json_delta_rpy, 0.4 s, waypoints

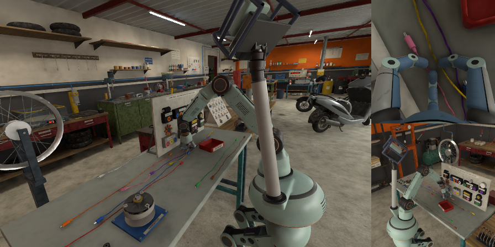R 513 -3 808, 19 -39 -90, -59 69 -42, 21, tips 0 -19 133, 16 9 132, -16 9 132. Base. Camera -240 876 1333, 63 -72 -28, -76 -65 -5

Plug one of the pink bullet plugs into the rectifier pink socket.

{"arm": {"position": {"x": -1.0, "y": 3.3, "z": 25.8}, "rotation": {"roll": -0.1, "pitch": 0.2, "yaw": 0.1}, "grip": 0.17, "thumb": {"thumb_x": 0.0, "thumb_y": -0.4, "thumb_z": -0.5}, "index": {"index_x": 0.3, "index_y": 0.1, "index_z": 0.1}, "middle": {"middle_x": -1.3, "middle_y": 2.8, "middle_z": 0.5}}}
